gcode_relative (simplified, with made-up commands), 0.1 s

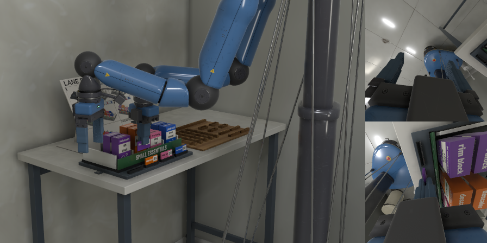R 443 19 101, 3 -2 -100, 91 -41 3, 4. L 495 328 175, 0 0 -100, 0 -100 0, 94. Base. Camera -153 1758 640, 25 -94 -25, -97 -26 0

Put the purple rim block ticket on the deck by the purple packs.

T1 G91 G1 X3.2 Y9.5 Z-10.1 A0.0 B0.0 C0.0 S0.0
